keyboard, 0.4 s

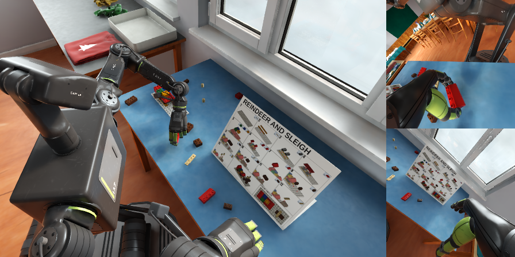R 55 539 133, 0 100 0, 78 0 63, 96, tips 15 -12 123, 21 106 124, 4 106 125, -13 107 122, -28 104 102. L -98 831 675, 0 100 0, 13 0 99, 58, tips 15 -10 124, 24 -83 125, 7 -83 125, -9 -40 64, -21 -39 57. Base. Camera 875, -2 75 66, 100 2 0

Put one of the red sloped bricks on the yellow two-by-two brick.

L> r7 x15 thumb 0 -2 -1 index 0 3 -1 middle -1 2 -1 ring 0 0 -4 little 0 0 -2
